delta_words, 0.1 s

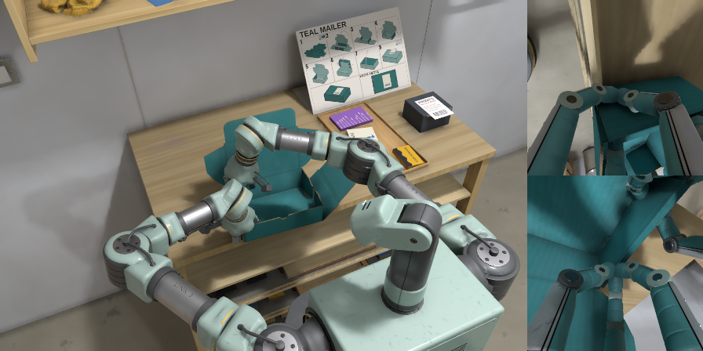R -133 973 966, -28 96 7, -92 -25 -30, 0, tips 0 -8 146, 6 3 145, -6 4 146. L -119 1031 883, -1 92 38, -78 -25 57, 3, tips 0 8 142, 7 1 141, -13 -6 145. Base. Camera 1061, -4 68 73, 100 5 0

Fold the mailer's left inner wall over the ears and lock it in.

R right 1 down 19 away 1 tipnear 1 tipright 1t500503499i497498500m506497498 L right 0 tipaway 0 open 14t500484489i477509481m531516475 B500500500
